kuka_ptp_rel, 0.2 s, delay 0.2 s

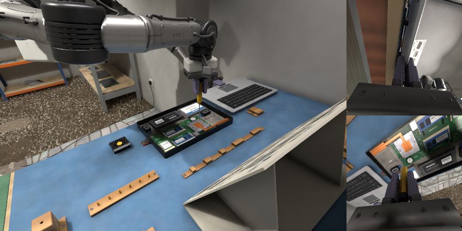R joints 86 25 -96 85 87 -82 121, 578 -102 142, 0 0 -100, -88 -48 0, 16. L joints 53 42 -94 69 -121 -36 101, 640 231 12, 75 -66 0, 0 0 100, 5. Torso joints 299. Base. Camera 659 -672 406, -26 80 -54, 96 26 -7

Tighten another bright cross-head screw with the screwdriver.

R: PTP_REL {A1 -0.03, A2 -0.02, A3 0.03, A4 -0.05, A5 0.26, A6 -0.31, A7 0.51}
R: GRIP(0.0)
L: PTP_REL {A1 -0.07, A2 0.05, A3 0.05, A4 0.14, A5 0.06, A6 0.05, A7 -0.12}
L: GRIP(0.0)
